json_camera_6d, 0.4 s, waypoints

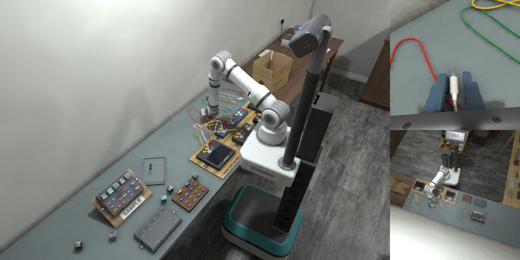R 74 -131 1982, -19 -2 98, 96 -23 18, 20. Base. Camera 1279, -4 -73 -68
{"arm": {"position": [0.074, -0.131, 1.982], "rotation": [-0.218, -0.974, -0.057, 0.958, -0.225, 0.177], "gripper": 0.020}, "base": [0.000, 0.000, 0.000]}

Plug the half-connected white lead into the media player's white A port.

{"arm": {"position": [0.074, -0.123, 1.990], "rotation": [-0.218, -0.974, -0.058, 0.958, -0.225, 0.178], "gripper": 0.020}, "base": [0.000, 0.000, 0.000]}
